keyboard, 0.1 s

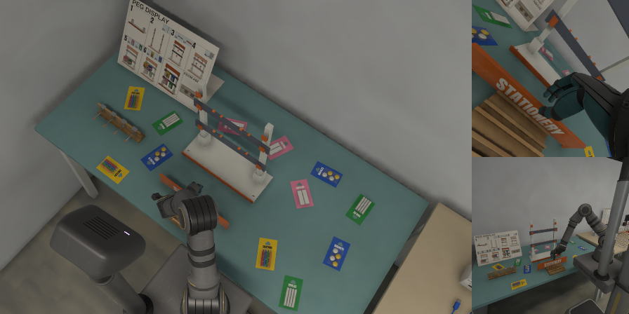R -90 1600 610, 5 100 7, 60 -8 80, 19, tips 12 24 105, 20 55 106, 5 55 105. Base. Camera 2453, 3 90 43, 100 -4 0

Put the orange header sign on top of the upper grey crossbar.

> f4 x7 thumb 0 3 0 index 0 -4 0 middle 0 -3 0
